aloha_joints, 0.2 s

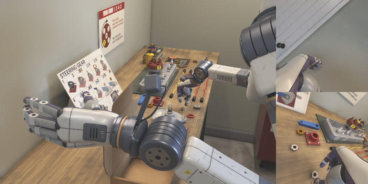R joints 6 31 3 77 17 -51 23, 530 -503 47, 0 0 -100, 88 -47 0, 17, tips 15 24 124, 15 69 126, 6 44 74, -10 40 66, -22 39 60. L joints -33 18 49 135 54 -24 75, 400 467 458, 91 -40 3, -40 -91 -9, 96, tips 15 12 123, 21 -106 124, 4 -106 125, -13 -107 122, -28 -104 102. Torso joints 928. Base. Camera -20 886 725, 46 -79 -39, -86 -51 2
[-0.572, 0.322, 0.860, 2.364, 0.945, -0.413, 1.315, 1.00, 0.015, 0.012, 0.123, 0.021, -0.106, 0.124, 0.004, -0.106, 0.125, -0.013, -0.107, 0.122, -0.028, -0.104, 0.102, 0.098, 0.549, 0.061, 1.337, 0.302, -0.891, 0.405, 0.18, 0.015, 0.024, 0.124, 0.015, 0.069, 0.126, 0.006, 0.044, 0.074, -0.010, 0.040, 0.066, -0.022, 0.039, 0.060, 0.928, 0.000, 0.000, 0.000]

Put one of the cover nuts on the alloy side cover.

[-0.571, 0.322, 0.859, 2.364, 0.943, -0.413, 1.316, 1.00, 0.015, 0.012, 0.123, 0.021, -0.106, 0.124, 0.004, -0.106, 0.125, -0.013, -0.107, 0.122, -0.028, -0.104, 0.102, 0.110, 0.531, 0.049, 1.270, 0.291, -0.834, 0.397, 0.17, 0.014, 0.024, 0.124, 0.015, 0.069, 0.126, 0.006, 0.044, 0.075, -0.010, 0.040, 0.066, -0.021, 0.039, 0.060, 0.928, 0.000, 0.000, 0.000]
